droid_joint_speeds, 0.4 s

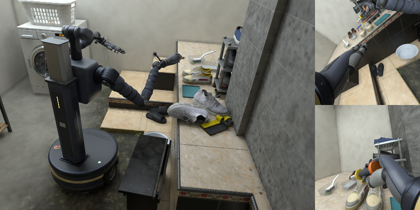R joints 32 29 6 100 -27 -47 78, 665 -510 891, 92 -23 -31, 5 -71 70, 11, tips 14 33 123, 24 64 126, 5 54 124, -10 43 56, -22 41 51. L joints 77 31 -53 81 95 -74 -26, 605 65 816, 6 -19 -98, -32 93 -20, 30, tips 56 -104 74, 27 -144 97, 4 -153 102, -18 -145 97, -40 -123 85. Torso joints 400. Base. Camera -1118 -982 1564, 80 28 -53, 36 -93 6

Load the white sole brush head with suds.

[0.00, 0.00, 0.00, 0.00, 0.00, 0.00, 0.00, 1.00, 0.000, 0.000, 0.000, 0.000, 0.000, 0.000, 0.000, 0.000, 0.000, 0.000, 0.000, 0.000, 0.000, 0.000, 0.000, 0.00, 0.00, 0.00, 0.00, 0.00, 0.00, 0.00, 0.69, 0.000, 0.000, 0.000, 0.000, 0.000, 0.000, 0.000, 0.000, 0.000, 0.000, 0.000, 0.000, 0.000, 0.000, 0.000, 0.000, 0.041, 0.000, -0.026]
